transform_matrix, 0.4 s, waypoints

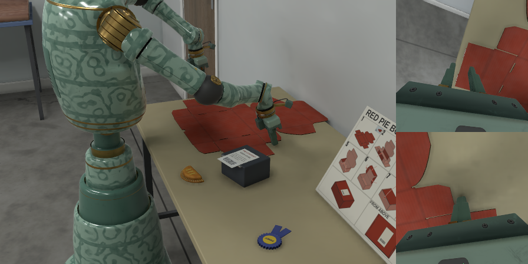R 584 -185 794, 28 1 -96, 1 -100 -1, 0. L 480 355 865, 18 2 -98, 8 -100 0, 31. Base. Camera -166 -1721 1638, 26 87 -43, 95 -30 -2
right matrix: 0.959 0.005 0.285 0.584 0.004 -1.000 0.007 -0.185 0.285 -0.005 -0.959 0.794; gripper: 0.000
left matrix: 0.981 0.080 0.176 0.480 0.078 -0.997 0.016 0.355 0.177 -0.002 -0.984 0.865; gripper: 0.031
base: 0.000 0.000 0.000

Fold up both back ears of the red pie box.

right matrix: 0.958 0.016 0.287 0.584 0.017 -1.000 -0.001 -0.186 0.287 0.005 -0.958 0.786
left matrix: 0.967 0.022 0.253 0.559 0.019 -1.000 0.014 0.292 0.254 -0.009 -0.967 0.832; gripper: 0.011
base: 0.000 -0.001 0.000
